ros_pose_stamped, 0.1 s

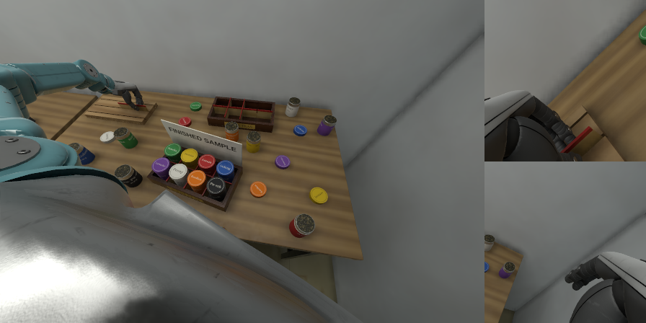R 452 -137 455, 0 0 -100, 100 0 0, 96, tips 15 -12 123, 21 106 124, 4 106 125. L 396 741 42, 0 0 -100, -93 -37 0, 7, tips 15 -36 125, 21 -58 126, 4 -58 126. Base. Head 31 57. Camera 129 37 508, 47 28 -84, 52 -85 0
right_pose: {position: {x: 0.4524, y: -0.1373, z: 0.4547}, orientation: {x: -0.707, y: -0.707, z: 0.001, w: 0.001}}
right_gripper: {position: 0.0960}
right_thumb: {thumb_x: 0.0151, thumb_y: -0.0120, thumb_z: 0.1231}
right_index: {index_x: 0.0212, index_y: 0.1056, index_z: 0.1243}
right_middle: {middle_x: 0.0041, middle_y: 0.1063, middle_z: 0.1253}
left_pose: {position: {x: 0.3955, y: 0.7407, z: 0.0423}, orientation: {x: -0.826, y: 0.563, z: 0.001, w: 0.000}}
left_gripper: {position: 0.0068}
left_thumb: {thumb_x: 0.0148, thumb_y: -0.0358, thumb_z: 0.1246}
left_index: {index_x: 0.0211, index_y: -0.0575, index_z: 0.1257}
left_middle: {middle_x: 0.0043, middle_y: -0.0576, middle_z: 0.1257}
base: {forward: 0.0000, left: 0.0000, turn_left: 0.000}
head: {pan: 0.549, tilt: 0.993}

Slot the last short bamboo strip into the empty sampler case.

right_pose: {position: {x: 0.4523, y: -0.1374, z: 0.4547}, orientation: {x: -0.707, y: -0.707, z: 0.000, w: 0.001}}
right_thumb: {thumb_x: 0.0150, thumb_y: -0.0120, thumb_z: 0.1231}
left_pose: {position: {x: 0.3955, y: 0.7409, z: 0.0428}, orientation: {x: -0.826, y: 0.563, z: 0.001, w: 0.001}}
left_gripper: {position: 0.0000}
left_thumb: {thumb_x: 0.0148, thumb_y: -0.0408, thumb_z: 0.1246}
left_index: {index_x: 0.0211, index_y: -0.0515, index_z: 0.1257}
left_middle: {middle_x: 0.0043, middle_y: -0.0516, middle_z: 0.1257}
head: {pan: 0.551, tilt: 0.991}
